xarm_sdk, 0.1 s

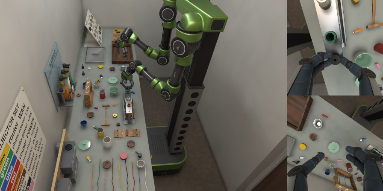R 404 -375 276, 1 0 -100, -58 82 0, 53, tips 0 -36 145, 12 35 147, -12 35 146. L 368 -85 150, -6 3 -100, 96 -27 -6, 17, tips 0 19 144, 12 -15 145, -12 -15 145. Base. Camera 465 1187 1288, -13 -71 -69, -99 12 7
right.set_servo_cartesian([404.4, -374.9, 275.5, -179.8, 0.4, -144.8])
right.set_gripper_position(359)
right.move_thumb(0.0, -35.6, 145.2)
right.move_index(11.5, 34.7, 147.0)
right.move_middle(-11.5, 34.8, 146.2)
left.set_servo_cartesian([368.2, -84.6, 150.1, -176.3, -0.5, 74.0])
left.set_gripper_position(115)
left.move_thumb(0.0, 19.4, 143.6)
left.move_index(11.5, -14.7, 145.3)
left.move_middle(-11.5, -14.6, 145.5)
base.move(0.0, 0.0, 0.0)

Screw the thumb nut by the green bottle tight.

right.set_servo_cartesian([403.9, -374.7, 275.8, -179.8, 0.4, -144.8])
right.set_gripper_position(358)
right.move_thumb(0.0, -35.3, 145.3)
right.move_index(11.5, 34.6, 147.0)
right.move_middle(-11.5, 35.5, 146.2)
left.set_servo_cartesian([369.0, -84.6, 151.7, -177.4, -0.1, 54.0])
left.set_gripper_position(26)
left.move_thumb(0.0, 15.9, 141.6)
left.move_index(11.5, -12.8, 144.4)
left.move_middle(-11.5, -12.7, 144.5)
base.move(-0.2, 0.0, 0.0)
